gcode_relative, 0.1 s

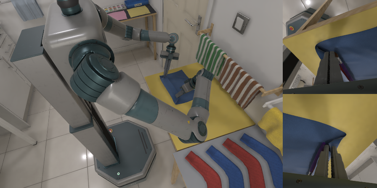R 491 -5 800, -33 36 -87, -93 -28 24, 7. L 494 220 801, -34 -34 -87, 92 -30 -25, 2. Base. Camera 132 -585 1641, 12 63 -77, 95 -30 -9

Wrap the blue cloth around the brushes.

T1 G91 G1 X0.0 Y0.0 Z0.0 A0.0 B0.0 C0.0 S17.4
T2 G91 G1 X0.0 Y0.0 Z0.0 A0.0 B0.0 C0.0 S16.1
